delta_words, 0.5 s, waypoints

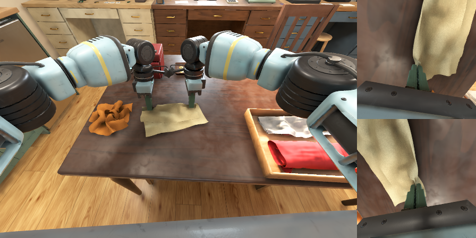R 54 402 393, 1 98 -20, -6 20 98, 2. L -118 403 379, 1 98 -21, 5 -21 -98, 2. Base. Head -3 52. Camera 424, 0 79 62, 100 0 0

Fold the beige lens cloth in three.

R right 0 close 2 L up 8 away 2 tipaway 2 ccw 2 tipleft 1 open 20
